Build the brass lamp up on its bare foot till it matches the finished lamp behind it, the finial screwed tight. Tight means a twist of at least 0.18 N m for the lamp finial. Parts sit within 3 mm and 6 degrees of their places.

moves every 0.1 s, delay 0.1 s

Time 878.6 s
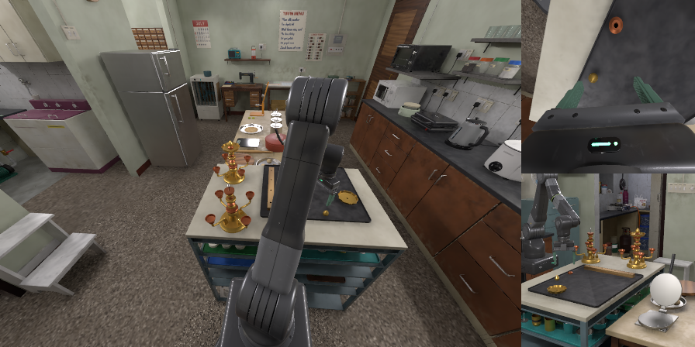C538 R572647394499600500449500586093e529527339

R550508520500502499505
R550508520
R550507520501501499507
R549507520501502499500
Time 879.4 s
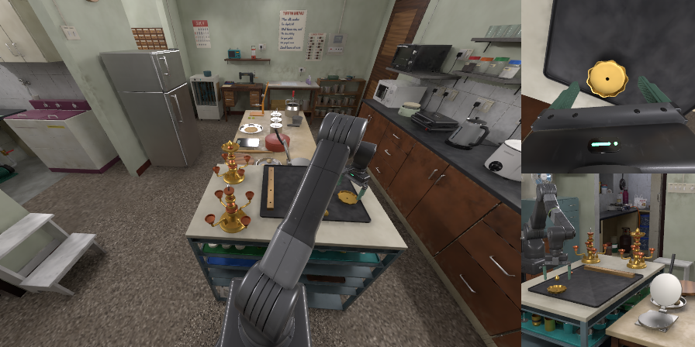C538 R612653410500600500453500588110e552550355

hold
hold
R499499500
R500501500
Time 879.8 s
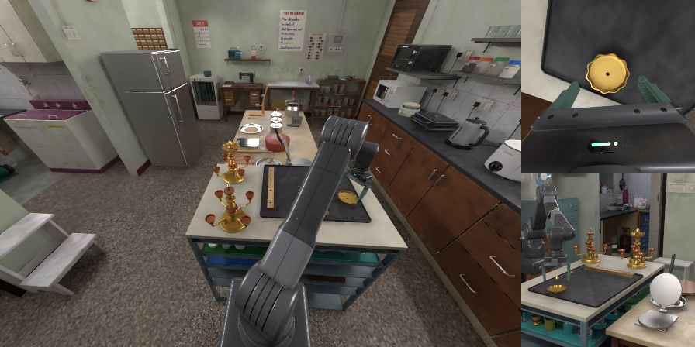C538 R614653411500600500453500588110e554552355

R500511499
R501521499
R501524500
R500521500
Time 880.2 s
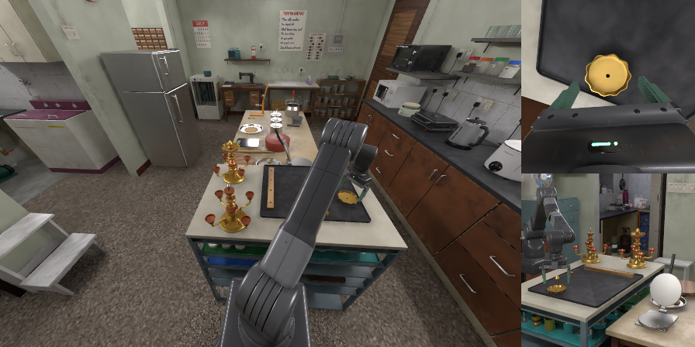C538 R615658411500600500453500588110e555554357

R499516499
R499512499
R499507499
hold
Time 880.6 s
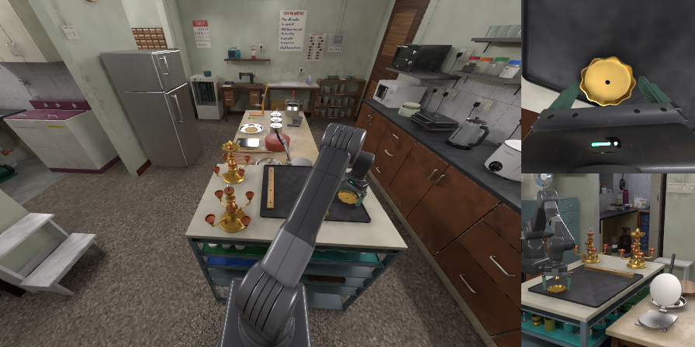C538 R615666411500600500453500588110e557558359

hold
R499498499500500499460
R499499499500500500460
R499499499500500500460
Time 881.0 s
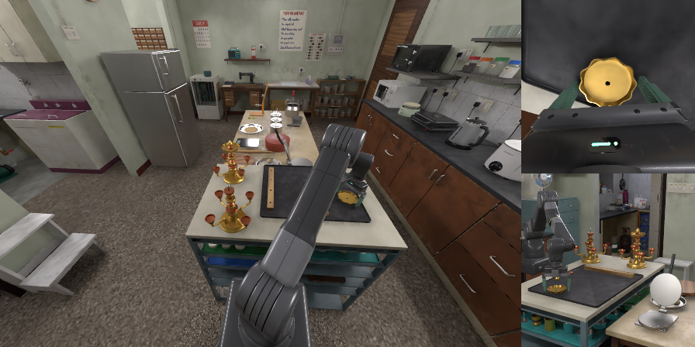C538 R615667411500600500453500588110e557558359

R500499499500500500460
R499499499501500500460
R499499499501500500490
R499499499500500500490
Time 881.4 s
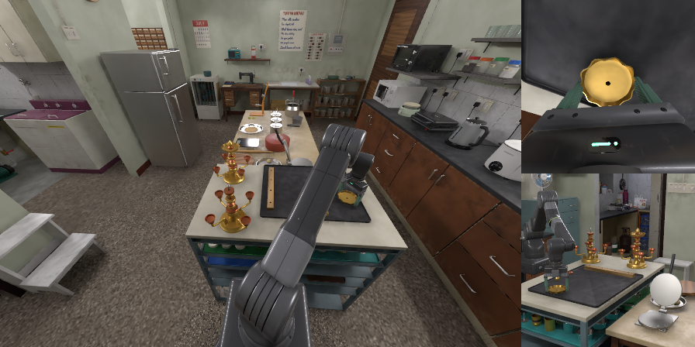C538 R615667411500600500453500588091e557558359

R499499499500500500490
hold
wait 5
R498498499
hold
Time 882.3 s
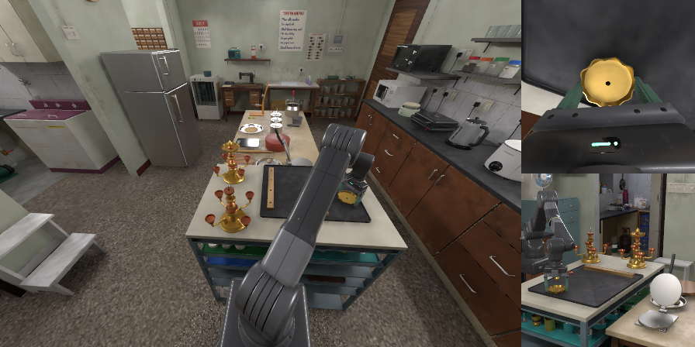C538 R615667411500600500453500588091e557558359

hold
R499498499
hold
R499495499
R499480499
R498462499
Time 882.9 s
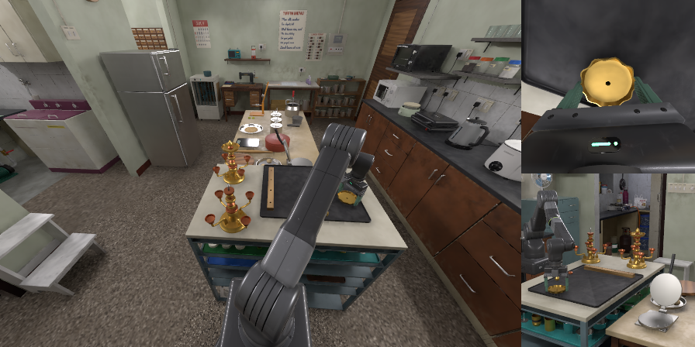C538 R615667411500600501453499588091e556558359

R492451497
R483450495
R468459493
R455470491499501500500
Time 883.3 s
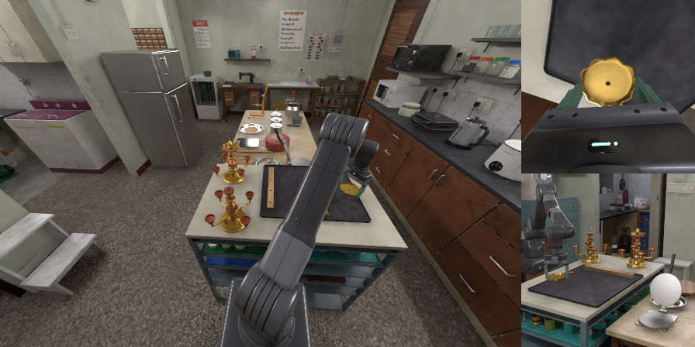C538 R611649410500600501453499588091e551547353

R448478489
R447482488
R447483488
R446483488
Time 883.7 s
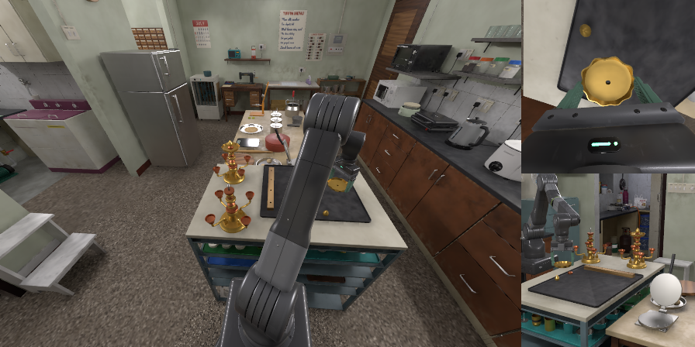C538 R591638406500600500454500589091e537534345

R446483489
R446484488500501500500
R446484488
R446483488
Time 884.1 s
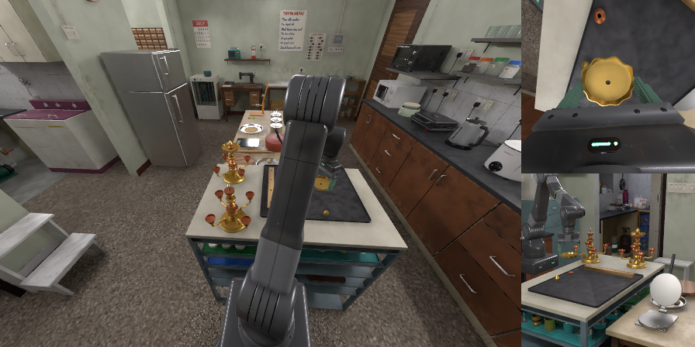C538 R568632401501600500454500589091e524524336

R447483489
R447483489
R447483488
R447483488
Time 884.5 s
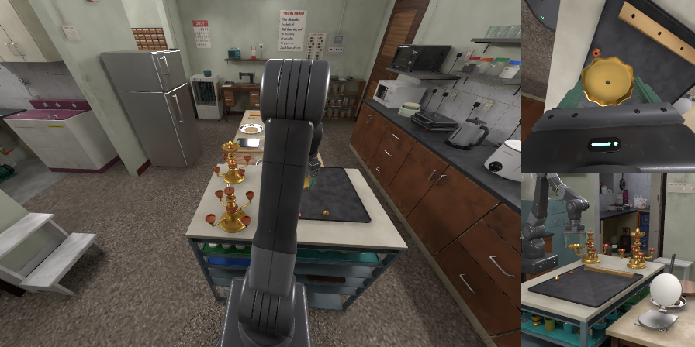C538 R545625397501600500455500589091e512517325

R447483489
R447483489500501501500
R447483488
R447483489
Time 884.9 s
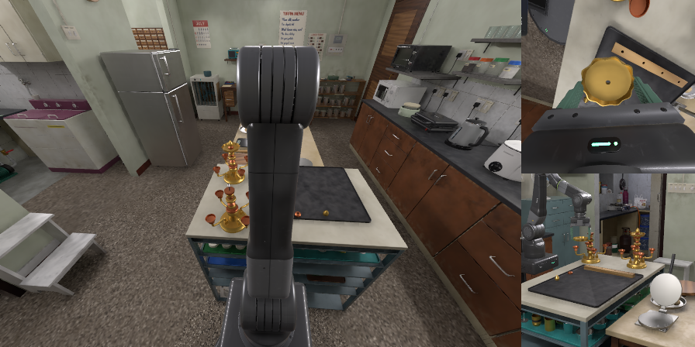C538 R522618392501600500455500589091e504513314

R447484489
R447484489
R447484489500501500500
R450484490
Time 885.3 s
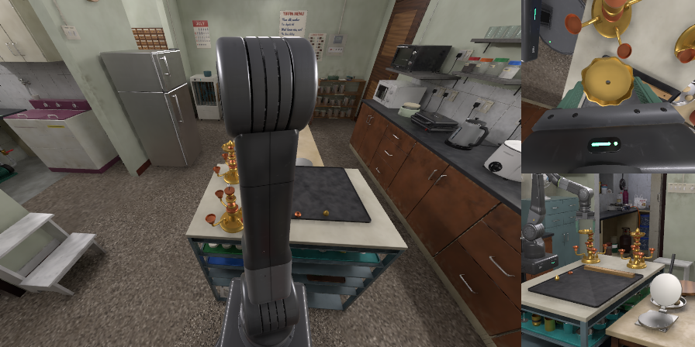C538 R499612388501600500456500590091e500512305

R460487492
R472491494
R486495497
hold
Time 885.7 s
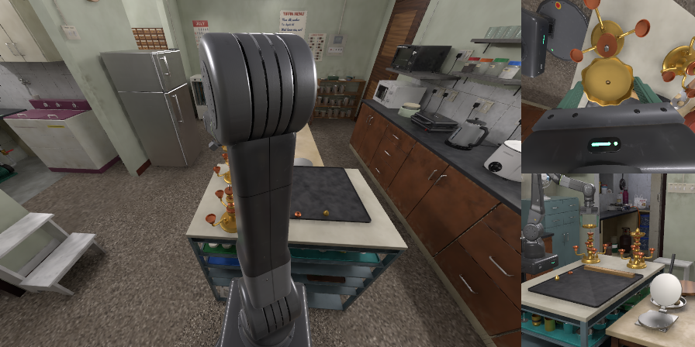C538 R482607384501600500456500590091e498511301

R500498500
hold
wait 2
R501499500
R502500500
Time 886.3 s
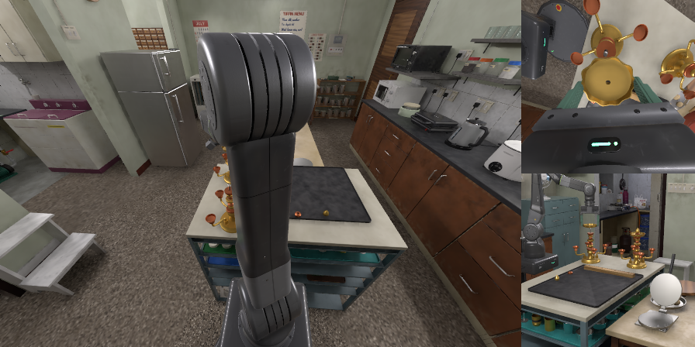C538 R480606384501600500456500590091e498511301

hold
R501499500
hold
hold
R490499494
